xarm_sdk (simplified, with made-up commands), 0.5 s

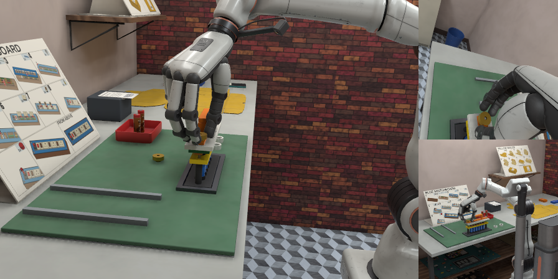R 541 99 130, 0 0 -100, 57 82 0, 29, tips 21 41 177, 33 91 178, 9 92 178, -14 58 89, -30 56 81. Base. Camera 439 895 368, 10 -95 -30, -99 -12 4
arm.set_servo_cartesian([541.4, 99.3, 129.5, -179.9, -0.1, 145.2])
arm.set_gripper_position(181)
arm.move_thumb(21.4, 41.2, 176.8)
arm.move_index(33.4, 90.8, 177.9)
arm.move_middle(8.9, 92.1, 178.2)
arm.move_ring(-14.3, 58.1, 88.9)
arm.move_little(-30.3, 55.8, 80.8)
base.move(0.0, 0.0, 0.0)

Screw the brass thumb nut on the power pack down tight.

arm.set_servo_cartesian([541.8, 99.2, 129.9, -179.8, 0.3, 142.5])
arm.set_gripper_position(113)
arm.move_thumb(21.3, 48.1, 175.8)
arm.move_index(33.4, 86.8, 177.9)
arm.move_middle(8.9, 84.2, 177.3)
arm.move_ring(-14.4, 57.0, 93.8)
arm.move_little(-29.8, 55.6, 83.9)
